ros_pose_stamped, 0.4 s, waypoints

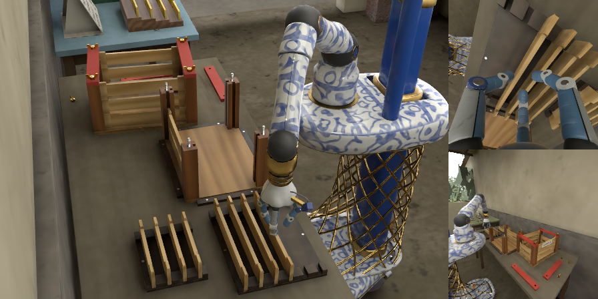R 395 427 886, 0 0 -100, 100 0 0, 36, tips 0 -26 146, 22 13 147, -22 13 147. Base. Camera 818 1474 1953, -21 -78 -59, -97 26 0
pose: {position: {x: 0.3949, y: 0.4266, z: 0.8861}, orientation: {x: 0.706, y: 0.709, z: 0.001, w: 0.002}}
gripper: {position: 0.0358}
thumb: {thumb_x: 0.0000, thumb_y: -0.0263, thumb_z: 0.1464}
index: {index_x: 0.0222, index_y: 0.0127, index_z: 0.1469}
middle: {middle_x: -0.0223, middle_y: 0.0131, middle_z: 0.1468}
base: {forward: 0.0000, left: 0.0000, turn_left: 0.000}

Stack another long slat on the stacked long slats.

pose: {position: {x: 0.3958, y: 0.3911, z: 0.8396}, orientation: {x: 0.705, y: 0.709, z: 0.001, w: 0.002}}
thumb: {thumb_x: 0.0000, thumb_y: -0.0256, thumb_z: 0.1471}
index: {index_x: 0.0223, index_y: 0.0127, index_z: 0.1468}
middle: {middle_x: -0.0224, middle_y: 0.0126, middle_z: 0.1471}
